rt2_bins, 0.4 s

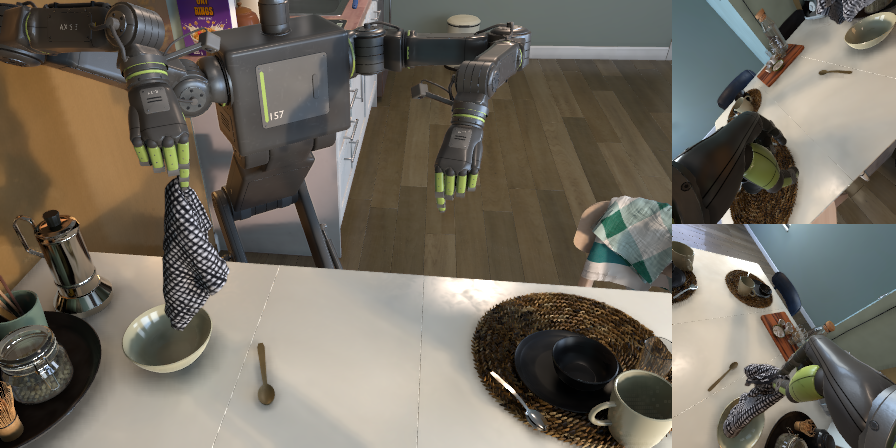R 429 -322 400, 1 -1 -100, 100 -9 1, 0, tips 17 38 125, 16 55 126, 6 45 63, -10 43 56, -22 42 51. L 479 138 243, 0 0 -100, -64 77 0, 24, tips 15 -20 124, 15 -74 125, 6 -43 74, -10 -40 66, -21 -39 59. Camera 1182 -425 814, -74 35 -58, 45 89 -4

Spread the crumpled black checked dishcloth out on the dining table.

0 128 128 128 128 128 128 255 128 128 128 128 128 128 128 128 128 128 128 128 128 128 128 128 128 128 128 128 128 190 128 128 128 128 128 128 128 128 128 128 128 128 128 128 128
